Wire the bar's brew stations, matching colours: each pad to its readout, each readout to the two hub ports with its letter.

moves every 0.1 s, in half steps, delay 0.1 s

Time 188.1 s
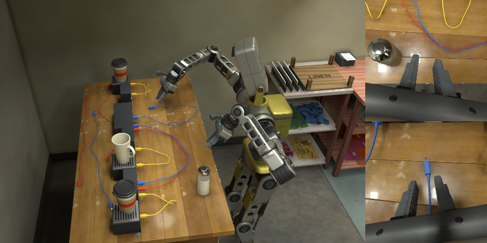C538 R462817701452585479459500591027e537777765 L526781570443582501502501600024e597778526

R461518487521504452500
R461518487521506449500e418472390
R465514487520506454500e427480384
R469510489519506460500
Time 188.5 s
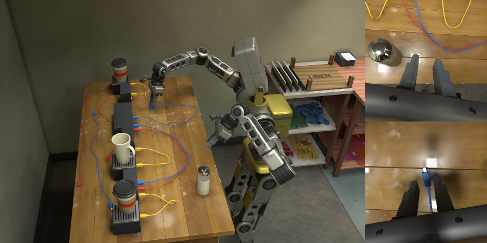C538 R453821698486599494462500593024e520771743 L526781569443582501502501600024e597778526

R473508490514504466500
R481506493509502475500
R488504497507502485500
hold
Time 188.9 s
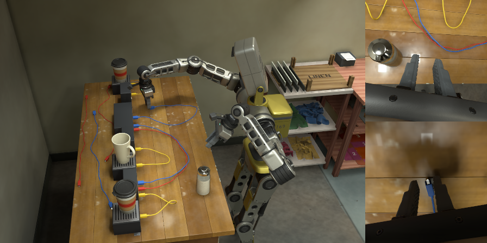C538 R449822696507600503464500593024e511774723 L526781569443582501502500600024e597778526

hold
hold
hold
hold
R499506502500500500497
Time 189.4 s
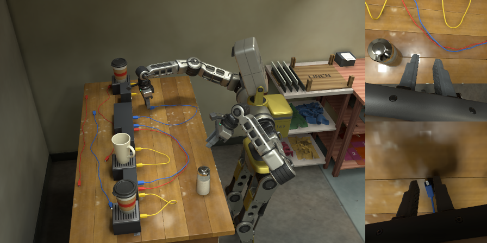C538 R449823696507600503464499593024e511774723 L526781569443582501502500600024e597778526

R499514502500500500492
R497522501
R497526501
R500520500
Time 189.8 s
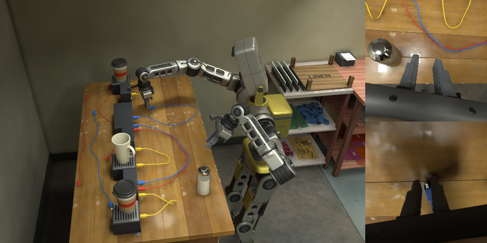C538 R449826696507600503464499593016e511776724 L526781569443582501502500600024e597778526

R500512500
hold
R500502500
R500500500500500500484
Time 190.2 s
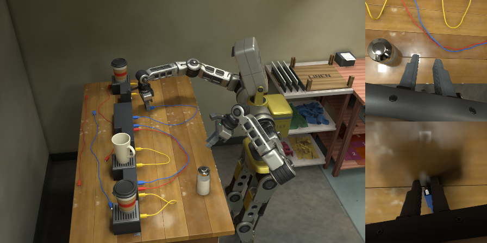C538 R449828696507600503464499593016e511777724 L526781569443582501502500600024e597778526

hold
hold
hold
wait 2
R501492498 L490504512503500499500
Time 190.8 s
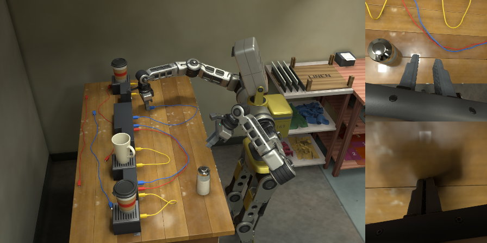C538 R449828696507600503464499593003e511777724 L526781569443582501502500600024e597778526

R502482494497502498500 L476510530506500502503
R504474479488504497500 L455516555512498503500
R509470456478508493500 L437522576518498502500
R513470428464512489500 L425526587521498501500
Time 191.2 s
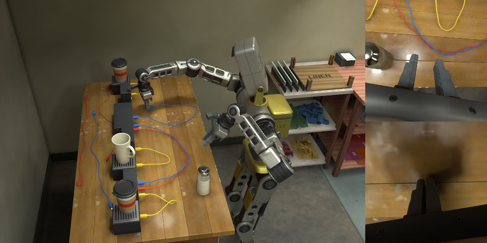C538 R450824693508600497466506594003e511776723 L519784578442581506502494600027e591773528

R517474404450516485500 L422528592521496504500e438456527
R518476390443518485500 L421528594521496504500e435458532
R519474386442520487500 L421526597523498505503e427466536
R519472386441520488500 L420526596523498505500e424474541
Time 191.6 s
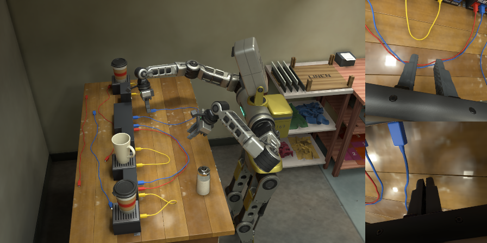C538 R453818671516590460480543588003e510780723 L501790599440578517499478598027e575764535

R516470389440520490500 L421528594523498505500e420482546
R515470395442520494500 L421526594521498504500e420488551
R513472406447518497500 L421526594521498504500e422492555
R509480430459514497500 L423524591523498505500e426500557
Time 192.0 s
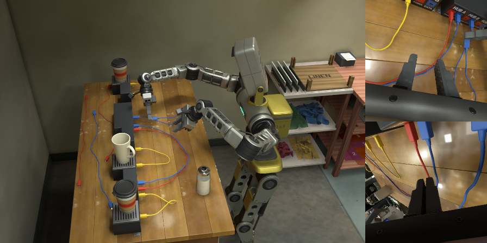C538 R457812648512564424495577564003e510787729 L484796619438573528499463593030e558761547

R505486456475508498500 L428522582520498506500
R502494478488504500500 L447516561514498504500
R503498492 L469510537509498504500
L485504516
